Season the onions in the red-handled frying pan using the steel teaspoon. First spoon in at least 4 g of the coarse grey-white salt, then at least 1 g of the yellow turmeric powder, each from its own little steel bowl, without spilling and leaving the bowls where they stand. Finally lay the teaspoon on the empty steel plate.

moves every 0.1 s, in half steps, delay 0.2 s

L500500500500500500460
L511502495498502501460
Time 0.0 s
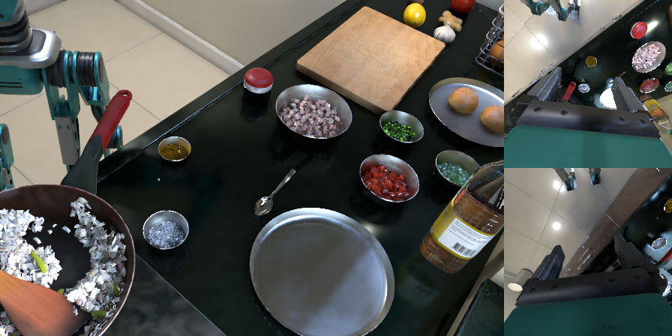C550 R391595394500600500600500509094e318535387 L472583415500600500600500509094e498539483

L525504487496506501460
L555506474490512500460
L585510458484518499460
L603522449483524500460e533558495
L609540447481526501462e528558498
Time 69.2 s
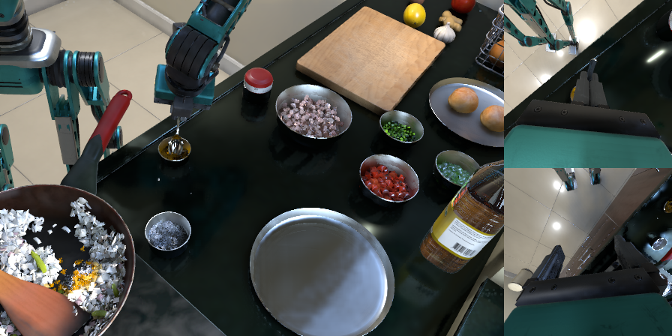C550 R392595395500600500600500509094e318535387 L483654409488593535599512501006e516581455

L508514502478514507500
L507518510468506510500
L506520515463502513500
L505522514461500514500e476532611
L505522511461500514500
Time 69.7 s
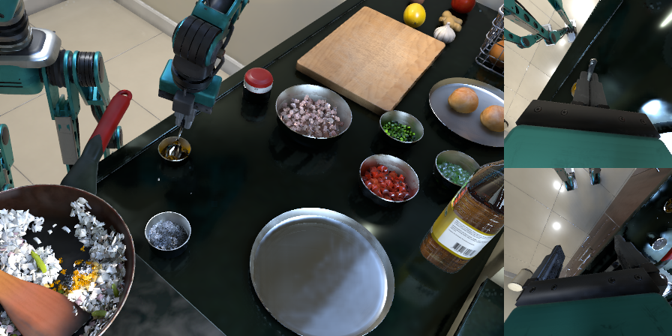C550 R392595394500600500600500509094e318535387 L486658409488598517597515479006e515584467

L503522508461500514500
L501516509461500514500
L502508506461500514500
L502504503463500513500e451530570
L501500502465500512500
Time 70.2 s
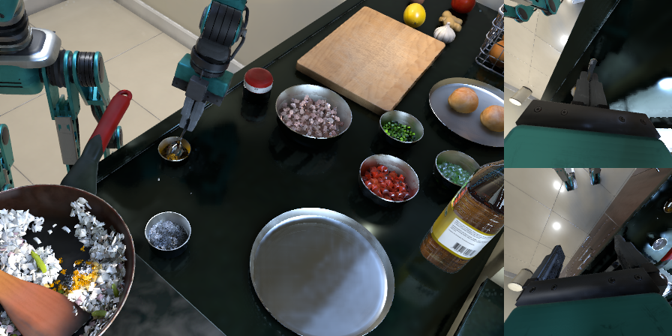C550 R392595394500600500600500509094e318535387 L487663412475595480594519472006e506591493

L501494504471500510500
L502492506478500507500e469508533
L502494503489500505500e487498513
hold
hold
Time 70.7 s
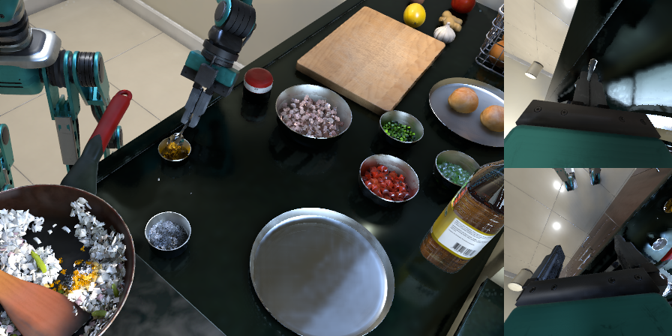C550 R392595395500600500600500509094e318535387 L487663413466581453592519466006e494597508

hold
hold
hold
hold
hold
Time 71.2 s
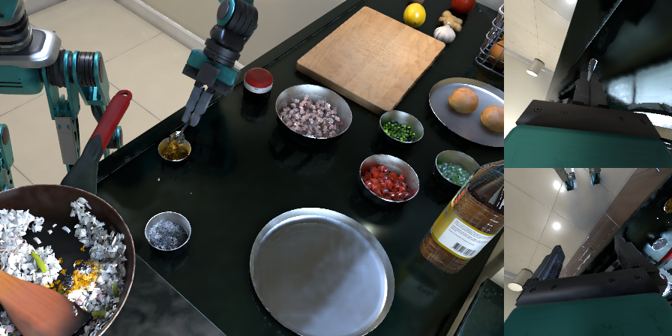C550 R392595395500600500600500509094e318535387 L487662413465581452592520466006e494597509

L502488492499502498500
L507472478497508499500
L511452459494514502500
L516432443491518501500e534504455
L517422433492522498500e543498442
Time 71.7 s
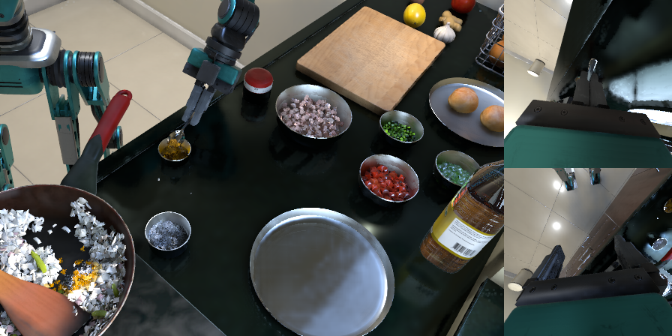C550 R391595395500600500600500509094e318535387 L488659411464580452591519464006e496596507

L512418426492524498500e546494430
L508420419492524496500
L503422416494524495500
L493424412494526492500
L487428407493528490500
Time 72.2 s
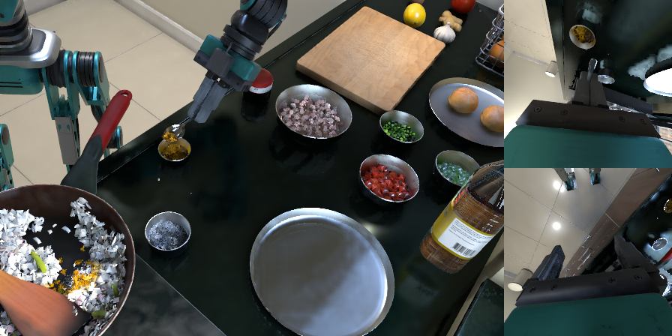C550 R392595395500600500600500509094e318535387 L492639392455577455582515444006e507594490

L485434401493528490500
L485440396495528489500
L486448391495528489500
L487460385498526489500
L491478380499524491500e464442360
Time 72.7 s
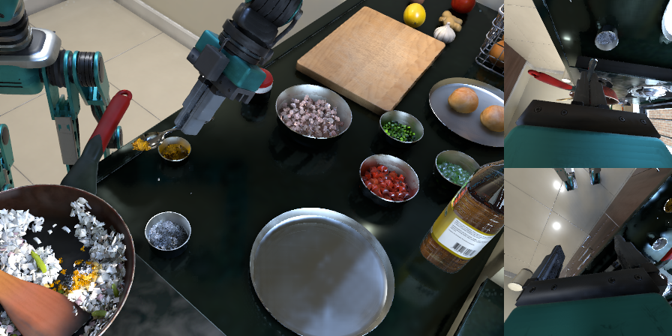C550 R392595395500600500600500509094e318535387 L489619365451580464565505424006e516580459

L492490379500524490500
L497496386500520486500
L497504400496516481500
L500500422492514467500
L500496444488512455500e458470456
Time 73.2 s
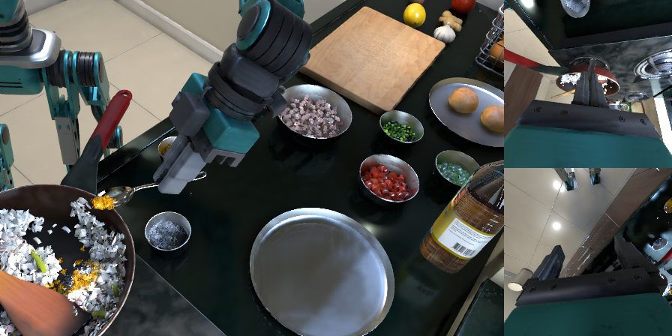C550 R392595394500600500600500509094e318535387 L486613333452584475545499411006e504567420

L499490467484510445500
L497488485483510439500
L494486492481514438500
L488484493483518439500
L484484491485522440500e488474501
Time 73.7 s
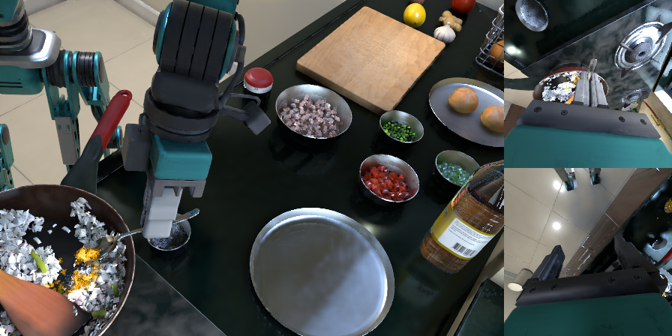C550 R391595394500600500600500509094e318535387 L485611319489594469527473408006e495559410

L482482491488526440500e487488492
L478482489490528444500e484490487
L477482487493530444500e483494485
L474484486496532445500e481496484
L474486486497534449500
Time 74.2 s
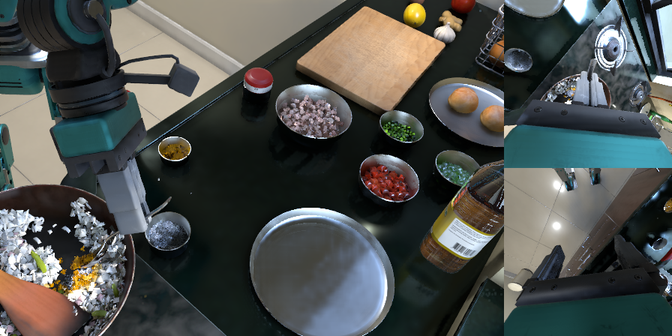C550 R392595394500600500600500509094e318535387 L481607317532583454485457411006e492553409

L479490490500526461500
L485494493500518476500e490498492
L492498496502510489500e499508496
L500500500501502497500e502506499
L503500501
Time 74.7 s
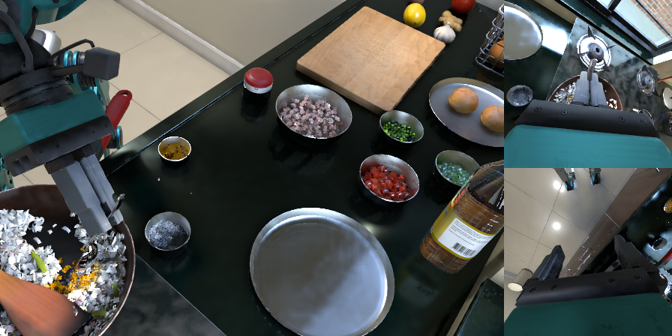C550 R391595395500600500600500509094e318535387 L474603314549565442447469421006e487551406

hold
hold
hold
hold
hold
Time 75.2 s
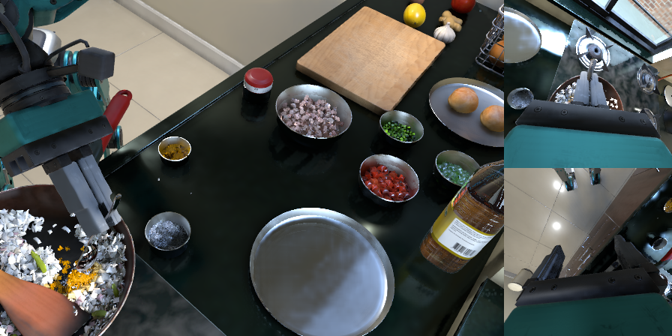C550 R392595394500600500600500509094e318535387 L474603314549564441445470422006e487552406

hold
L501496512501492504500
L499488527500482507500
L498478547501468512500
L497470567502454518500
L499470580502446521500
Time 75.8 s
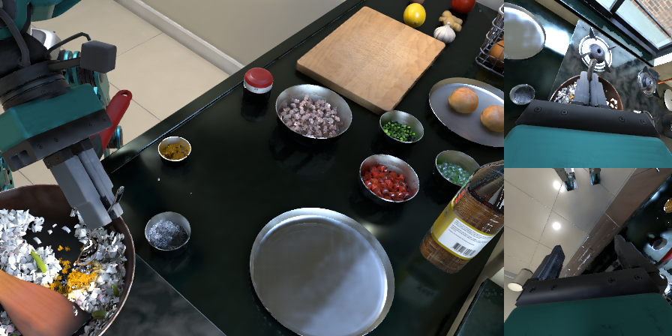C550 R392595394500600500600500509094e318535387 L474602316551566445452469418006e487551406

L501474587500444522500e503480515
L509488588503442522500e508484519
L518502587504440524500
L527518586506440523500
L534530586506442523500
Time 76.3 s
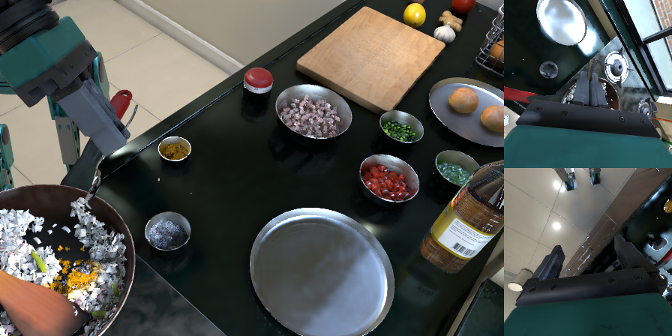C550 R391595395500600500600500509094e318535387 L475596338558577473502465406006e488547410

L539540585506442523500
L543548584506442523500e548528545
L548554581506444523500
L550558580504444524500
L547562579506444523500
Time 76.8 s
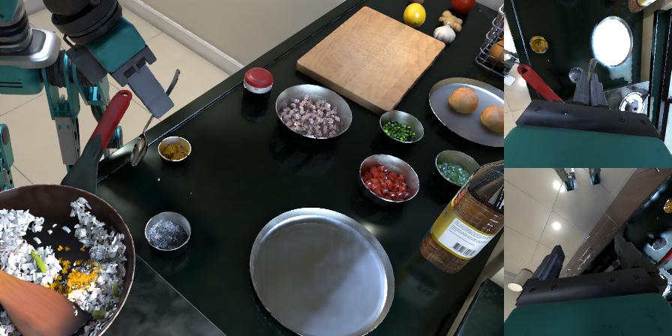C550 R392595394500600500600500509094e318535387 L484604361545589506558476422006e499552420

L542562575507444522500
L531560573509446520500
L521556570511446519500
L506552566514446517500
L494548562520446515500
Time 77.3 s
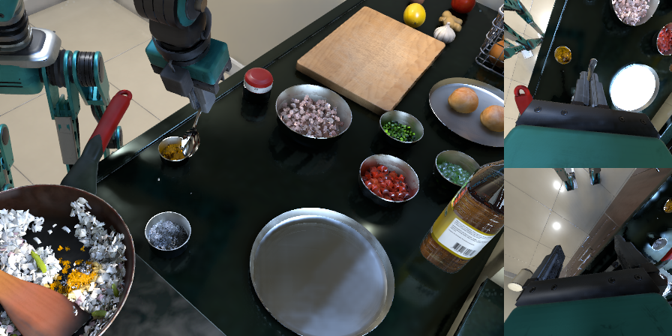C550 R392595394500600500600500509094e318535387 L496621383515595528593496463006e511566437

L477540552525450512500
L463534542530454509500e499506496
L450530534534456508500
L443526530536460507500
L445526523535464505500
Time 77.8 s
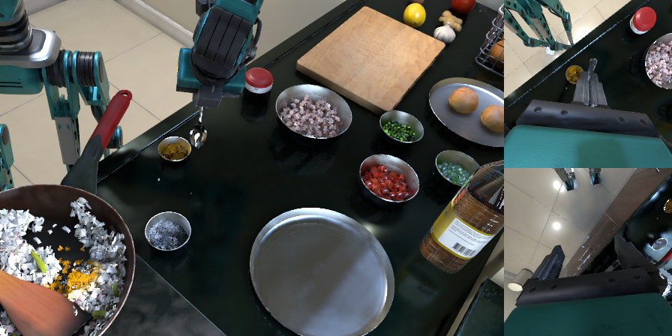C550 R392595395500600500600500509094e318535387 L492633399485587548599511513006e514573444

L454526517531468506500
L466526511523476506500
L477528506515482504500e498520487
L488530501507490503500e500526493
L498532497
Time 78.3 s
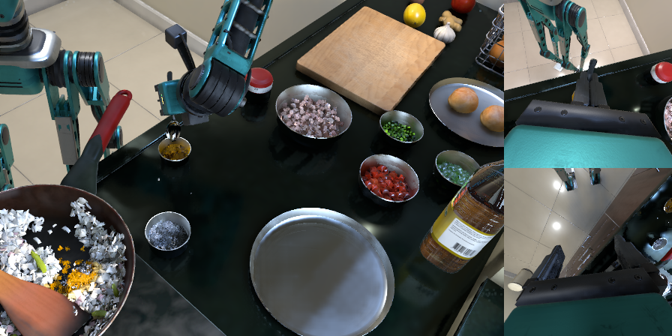C550 R392595394500600500600500509094e318535387 L479641405462568563588507546006e513575437

L502528496494504499500
L502522503486512497500
L503516512474520498500
L507510517467524498500
L510510518464528500500
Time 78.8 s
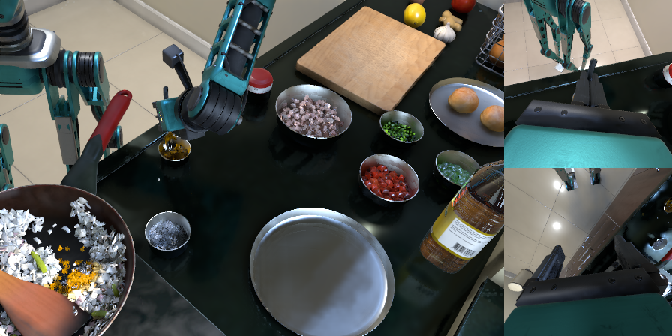C550 R392595394500600500600500509094e318535387 L478649405461569562588507547006e513579436

L513512515464530500500
L516514513466532504500
L518514509470534506500
L518514502477538506500
L517510496482540505500
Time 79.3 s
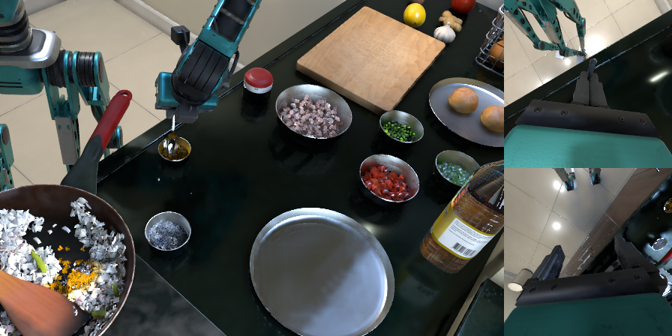C550 R391595394500600500600500509094e318535387 L481652409475586544597519517006e515581451

L516508491486542505500
L516508491489540505500
L513508494488530508500
L512510499483518511500
L510514508477508516500
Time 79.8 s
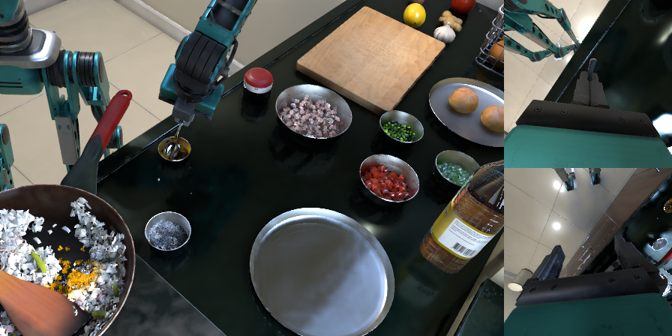C550 R392595395500600500600500509094e318535387 L485655408486592536594524476006e516581455

L508518512470502520500
L508520512465500524500
L507522510465500524500e483526585
L506520508467500523500
L505516504466502521500
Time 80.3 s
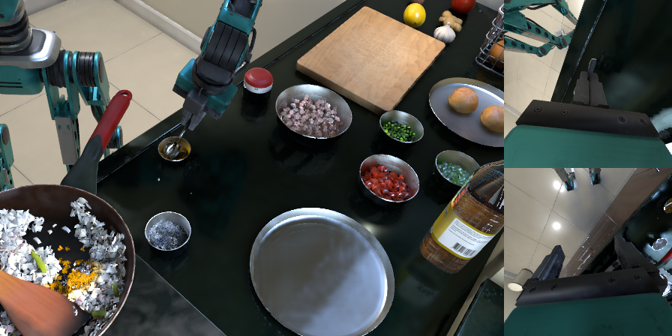C550 R392595394500600500600500509094e318535387 L488659410473595515587531461006e514585471

L505512504465502519500
L504508502462502516500
L504502502461502510500e465530563
L506498501462502502500
L506494501469502497500
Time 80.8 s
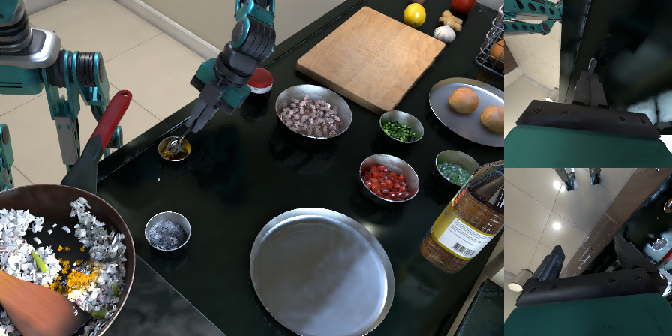C550 R392595394500600500600500509094e318535387 L490663411455588483580532449006e508591490

L506494501478500496500
L503496501488500496500
hold
hold
hold
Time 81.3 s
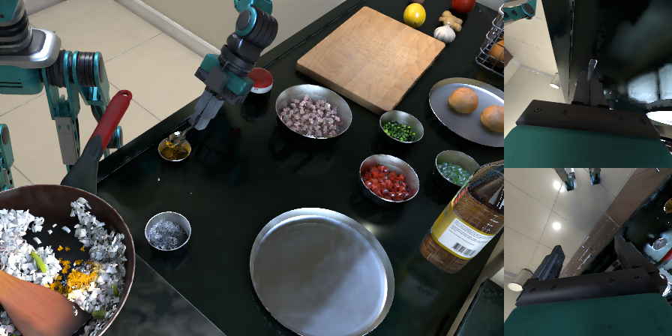C550 R392595395500600500600500509094e318535387 L491662411456581462580516442006e500596501

hold
hold
hold
L502486492498502501500
L504468481496506501500
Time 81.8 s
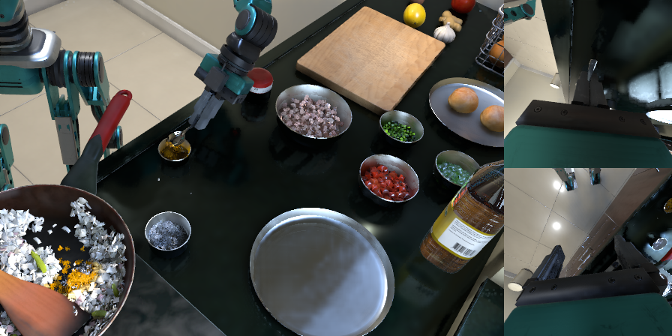C550 R392595395500600500600500509094e318535387 L491662412456581462580516442006e500596501

L506446462493510500500e514502478
L505426448493512500500e523500463
L506416438493514500500e531492450
L503414430493516500500e537486434
L500416422495518496500
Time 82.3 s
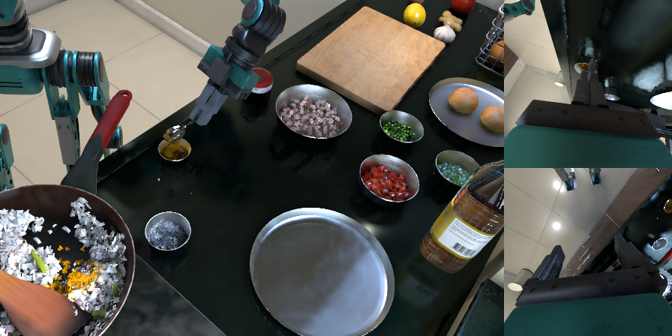C550 R392595395500600500600500509094e318535387 L492651404453580462576514436006e503596496

L497420415497518495500
L496426409497516495500
L495432404498516494500
L494434400498518494500
L491442395497518492500
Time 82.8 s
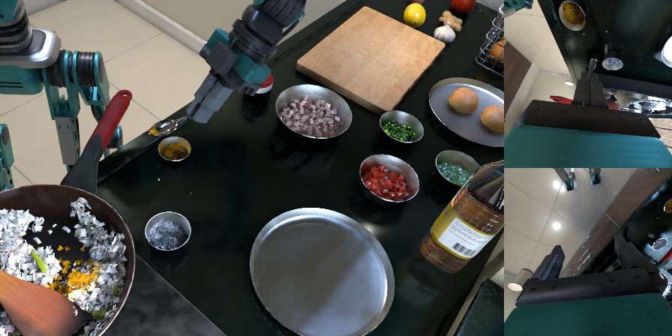C550 R392595394500600500600500509094e318535387 L492628382450580466564509424006e514588473

L490454390499516491500
L488464387499516491500e475442374
L486478384497516492500e460452375
L487490383495516493500e446468372
L489504391496514491500e438484380
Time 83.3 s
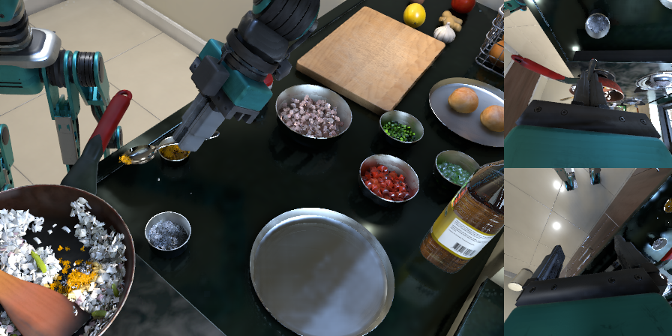C550 R392595394500600500600500509094e318535387 L490614352450583475551504414006e513571439

L491508402493512483500
L493504422489510469500
L493496444487508456500
L496490466483508446500
L496488483481512440500e495450513
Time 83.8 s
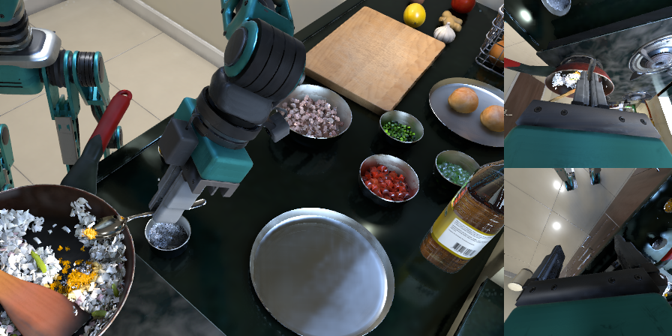C550 R392595394500600500600500509094e318535387 L486613324460589477539493408006e497566410

L493486490481516438500e494452516
L488484493484518438500e494470509
L484484491485522440500e491478501
L483482490487524441500e488486493
L478482489489528442500
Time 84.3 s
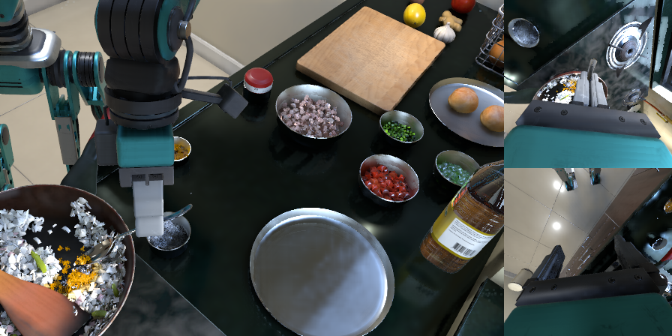C550 R391595395500600500600500509094e318535387 L484610318508593464513463408006e494556411

L475482488492532442500e480490485
L474482486496534445500e481496484
L474486486499532450500
L479490490500526461500
L485494493500518476500e493502493
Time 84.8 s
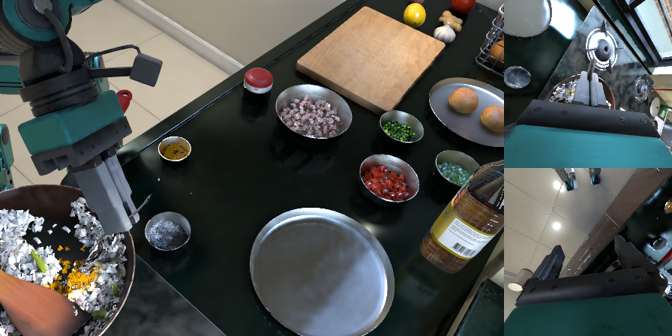C550 R391595395500600500600500509094e318535387 L478605315543574448465461415006e490552408

L493498497501508487500e499508496
hold
hold
hold
hold
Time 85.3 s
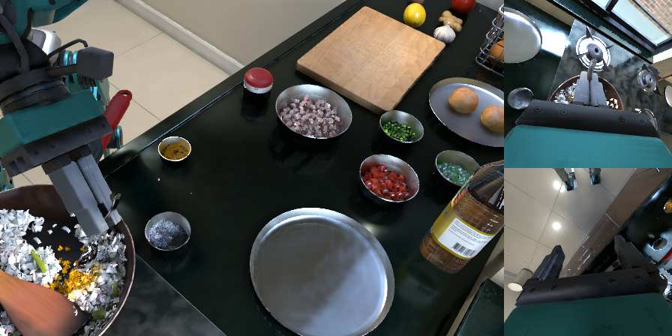C550 R392595394500600500600500509094e318535387 L474603314550564442446471421006e487552405

hold
L503492512501504502500
L508482529503508505500
L513466551507512507500
L518458572510520508500
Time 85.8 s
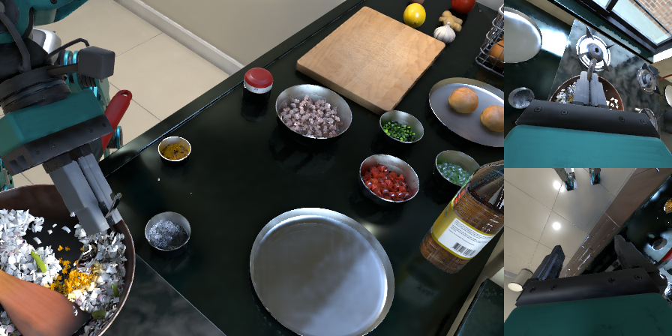C550 R391595394500600500600500509094e318535387 L475603315549565442445471422006e488552407

L528470587511530509500
L538490595512540511500e581536622
L544514596513550515500
L544532593513554515500
L544546586513556513500
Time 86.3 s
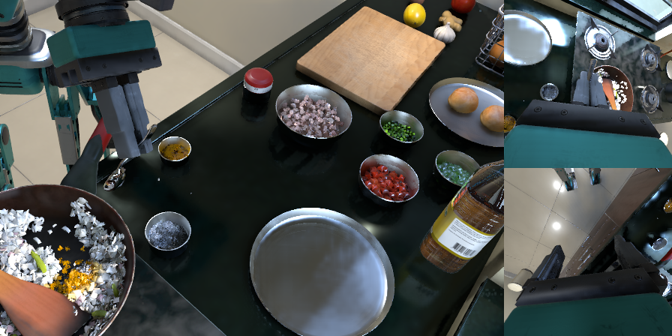C550 R391595394500600500600500509094e318535387 L481595335529573438430472434006e506555430

L538556581515556511500
L529562577515552507500
L518566575513548501500
L506572573510540493500
L497578570505532487500
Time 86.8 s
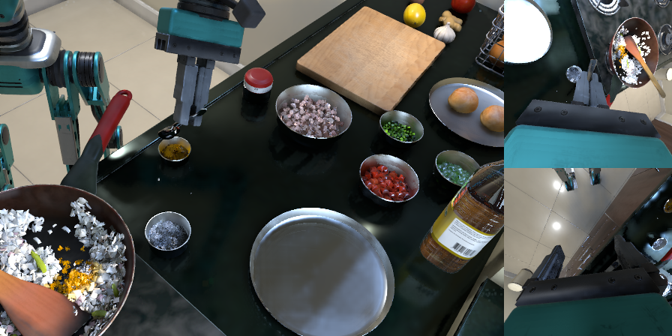C550 R392595395500600500600500509094e318535387 L492608359488582444409468473006e516579459

L485584563498522479500e485556563
L476584557493512478500e480548567
L475574549489506481500e480524570
L479568541487504485500e480504562
L484556533489502488500e484494547
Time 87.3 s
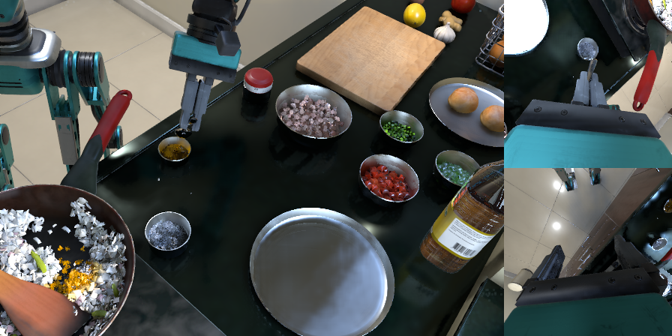C550 R392595394500600500600500509094e318535387 L489630377486585449402482497006e512594476

L488544525493500493500e490486531
L492538517495500496500e495482518
L496536512e500480507
L498532508e504478495
L499530506506498501500e510476486
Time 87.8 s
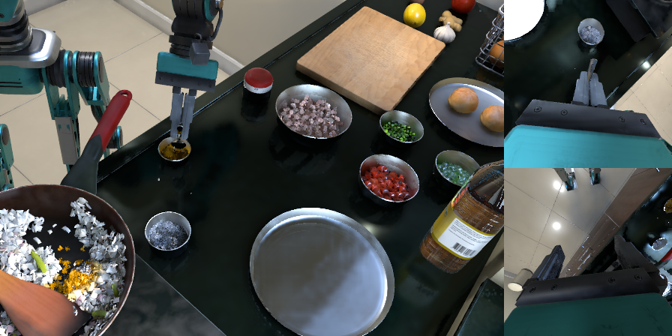C550 R392595394500600500600500509094e318535387 L485644385494581442400492500006e509592488

L504524499517490503500e517478462
L509516492525482505500
L510516493530474509500
L512516499530468509500
L513512508525462507500
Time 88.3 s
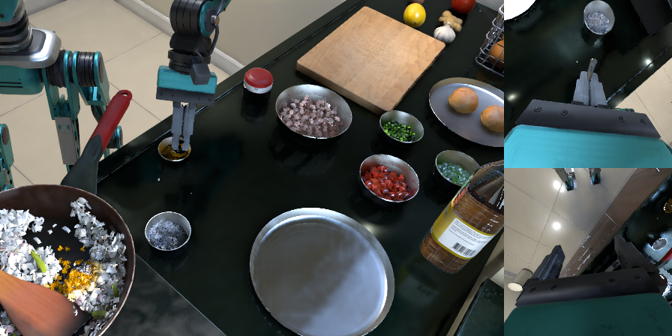C550 R392595395500600500600500509094e318535387 L486652386496587451401491492006e512586481

L511510512517460508500
L507508514512464507500
L507508510512474507500
L507512500519486514500
L510518490528494520500
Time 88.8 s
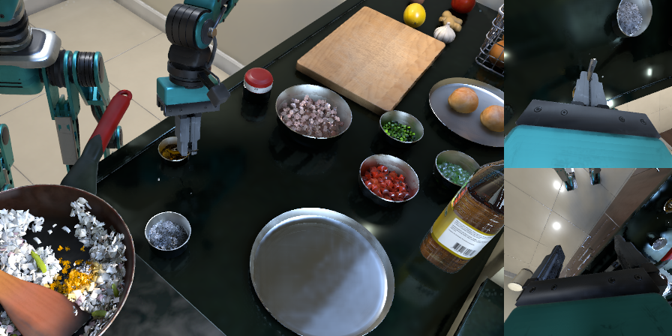C550 R392595394500600500600500509094e318535387 L489655388502595469410487457006e514584471

L509520489533498523500
L508520490533500523500
L508522490531500525500
L506522491532500526500
L504516495533500523500
